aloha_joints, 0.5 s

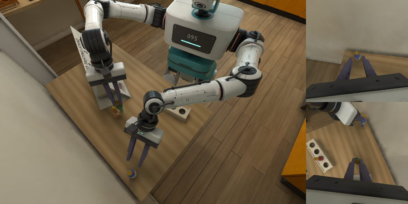R joints 116 34 -101 80 -69 82 0, 563 -152 202, 19 18 -97, 70 -71 0, 17. L joints 103 4 -104 57 76 -65 62, 717 31 137, 61 2 -79, 5 -100 1, 40. Torso joints 244. Base. Camera 744 135 718, -43 -26 -87, -50 87 -1
[1.800, 0.074, -1.819, 0.997, 1.320, -1.135, 1.080, 0.31, 2.033, 0.586, -1.768, 1.388, -1.210, 1.440, 0.007, 0.13, 0.244, 0.000, 0.000, 0.000]

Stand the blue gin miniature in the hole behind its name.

[1.747, 0.046, -1.831, 0.893, 1.289, -1.045, 0.996, 0.31, 2.077, 0.666, -1.749, 1.844, -1.207, 1.343, 0.227, 0.00, 0.243, 0.000, 0.000, 0.000]
